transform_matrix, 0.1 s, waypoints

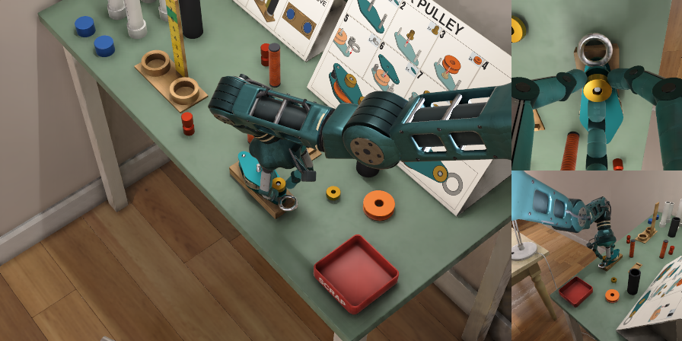R 544 79 67, 0 0 -100, 66 75 0, 23, tips 0 -20 152, 18 10 152, -17 10 152. Base. Camera -105 724 1316, 45 -41 -80, -70 -71 -3
matrix: -0.755 0.656 0.002 0.544 0.656 0.755 -0.002 0.079 -0.002 0.000 -1.000 0.067; gripper: 0.023; thumb: 0.000 -0.020 0.152; index: 0.018 0.010 0.152; middle: -0.017 0.010 0.152
base: 0.000 0.000 0.000

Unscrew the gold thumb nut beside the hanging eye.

matrix: -0.755 0.656 0.002 0.544 0.656 0.755 -0.001 0.079 -0.003 0.000 -1.000 0.067; gripper: 0.007; thumb: 0.000 -0.014 0.150; index: 0.010 0.006 0.148; middle: -0.009 0.005 0.148
base: 0.000 0.000 0.001
